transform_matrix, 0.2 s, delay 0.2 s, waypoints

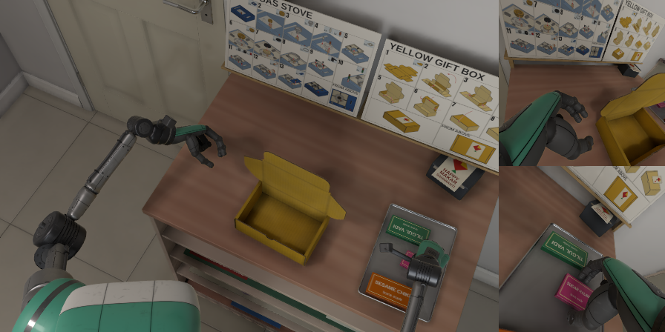R 629 -415 22, -1 -1 -100, 99 -15 -1, 57, tips 15 11 124, 24 83 125, 6 83 125, -10 40 66, -21 39 60. L 621 180 150, -20 -75 -63, -98 15 13, 32, tips 15 -23 124, 24 -71 125, 6 -70 126, -10 -40 66, -21 -39 59. Base. Camera -11 -256 1437, 44 23 -87, 44 -90 -2
right matrix: 0.147 0.989 -0.009 0.629 0.989 -0.147 -0.011 -0.415 -0.012 -0.007 -1.000 0.022; gripper: 0.057; thumb: 0.015 0.011 0.124; index: 0.024 0.083 0.125; middle: 0.006 0.083 0.125; ring: -0.010 0.040 0.066; little: -0.021 0.039 0.060
left matrix: 0.007 -0.979 -0.203 0.621 -0.640 0.151 -0.754 0.180 0.769 0.135 -0.625 0.150; gripper: 0.032; thumb: 0.015 -0.023 0.124; index: 0.024 -0.071 0.125; middle: 0.006 -0.070 0.126; ring: -0.010 -0.040 0.066; little: -0.021 -0.039 0.059
base: 0.000 0.000 0.000

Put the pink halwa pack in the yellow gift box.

right matrix: 0.156 0.988 -0.007 0.629 0.988 -0.156 -0.011 -0.415 -0.012 -0.005 -1.000 0.019; gripper: 0.044; thumb: 0.015 0.018 0.124; index: 0.024 0.075 0.125; middle: 0.006 0.075 0.125; ring: -0.010 0.040 0.067
left matrix: 0.013 -0.981 -0.196 0.621 -0.639 0.143 -0.755 0.180 0.769 0.135 -0.625 0.150; ring: -0.010 -0.040 0.065; little: -0.021 -0.039 0.058
